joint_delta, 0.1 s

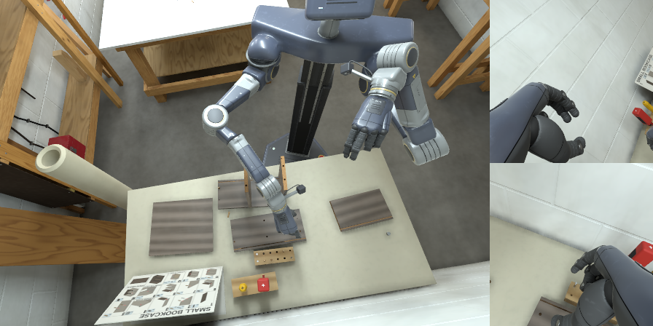R joints 18 89 -105 68 95 -33 33, 608 35 1008, -14 35 -93, 92 39 0, 47, tips 15 4 124, 15 89 126, 6 43 74, -10 40 66, -22 39 59. L joints 24 103 -27 104 52 -114 32, 465 111 1424, 51 0 -86, -83 28 -48, 30, tips 15 -25 124, 24 -69 125, 6 -69 125, -10 -40 66, -22 -39 59. Torso joints 651. Base. Camera 804 -39 2031, -37 -17 -91, -25 96 -8

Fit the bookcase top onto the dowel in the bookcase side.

R500515490523482506535499t500500500i500500500m500500499r500500499l500500499 L509504520514512483503501t500500500i500499501m500500500r500500501l500500500 B480525509
